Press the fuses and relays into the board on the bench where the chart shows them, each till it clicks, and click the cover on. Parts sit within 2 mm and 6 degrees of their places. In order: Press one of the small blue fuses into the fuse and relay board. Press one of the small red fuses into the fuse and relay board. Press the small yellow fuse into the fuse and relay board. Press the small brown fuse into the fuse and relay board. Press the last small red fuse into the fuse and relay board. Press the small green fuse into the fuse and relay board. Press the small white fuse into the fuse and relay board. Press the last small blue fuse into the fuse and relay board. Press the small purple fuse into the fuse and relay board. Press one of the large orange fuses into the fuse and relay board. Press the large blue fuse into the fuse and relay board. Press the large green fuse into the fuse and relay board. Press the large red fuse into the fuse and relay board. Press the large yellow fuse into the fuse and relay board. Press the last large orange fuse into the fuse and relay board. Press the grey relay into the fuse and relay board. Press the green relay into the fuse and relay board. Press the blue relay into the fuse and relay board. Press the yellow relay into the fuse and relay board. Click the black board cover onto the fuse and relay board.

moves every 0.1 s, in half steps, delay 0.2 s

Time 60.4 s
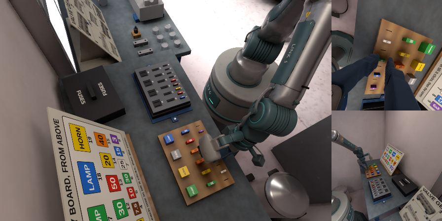C561 R548656290476596489411474464021e593538368

R502512502
R502510502
R504506503
hold
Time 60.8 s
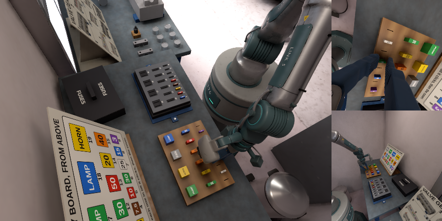C561 R548659290476596489411474464021e593538366

hold
R501498504
R501498504498500500493
hold
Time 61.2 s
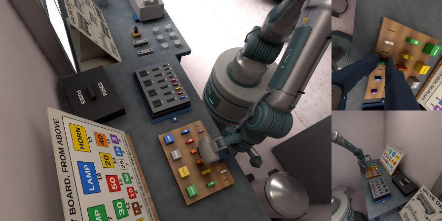C561 R549659290476596489411474464021e593538366

R502498502
hold
hold
hold
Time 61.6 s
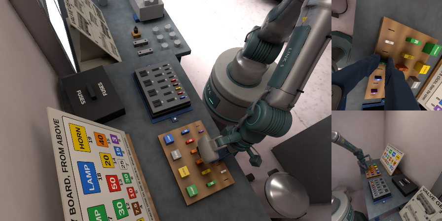C561 R548659290476596489411473464018e593538366

R502498502500500502495
hold
hold
R502486502
